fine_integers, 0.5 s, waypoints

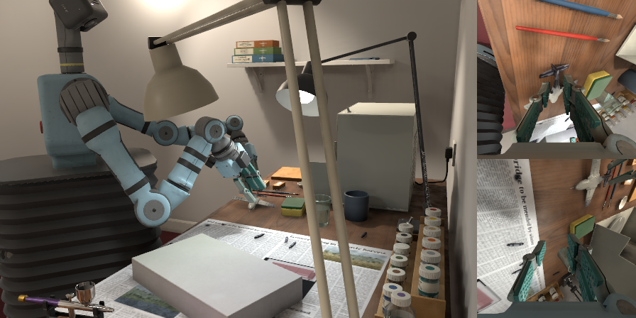R 461 -213 112, 57 15 -81, 63 56 54, 39. L 556 19 50, 10 -51 -85, 77 -50 39, 23. Camera 23 -1297 462, 34 92 -22, 94 -35 -3
46141,-21300,11180,11640,23413,5531,3872,55555,1862,4958,23393,11475,-1915,2303

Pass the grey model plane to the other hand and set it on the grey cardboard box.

46151,-21301,11123,11641,23414,5535,3873,55705,503,2927,23333,11443,-1948,2300
